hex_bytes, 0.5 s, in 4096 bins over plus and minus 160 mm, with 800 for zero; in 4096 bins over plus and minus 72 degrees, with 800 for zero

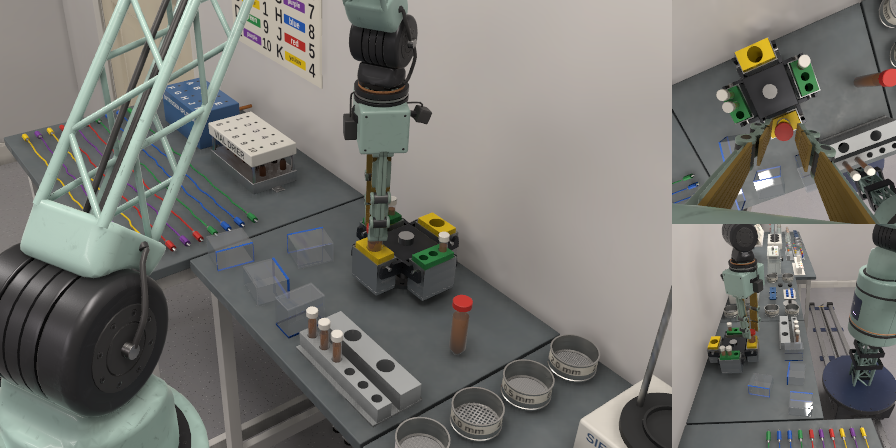R 77 754 1184, 0 100 -1, 8 -1 -100, 43. Camera 913, 0 54 84, 100 -1 0

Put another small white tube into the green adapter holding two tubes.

75C8C665D8007FF859C0E
